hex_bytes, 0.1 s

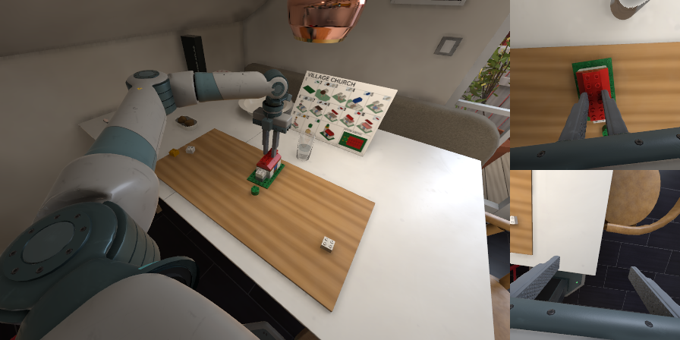R 470 245 11, 0 100 0, 78 0 -62, 128. L 57 469 597, 0 100 0, 85 0 -52, 25. Base. Head 38 43. Camera 575, 0 69 73, 100 0 0

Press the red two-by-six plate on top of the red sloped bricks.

8008008008008008000007FE80280F800800800FEF800800800800800
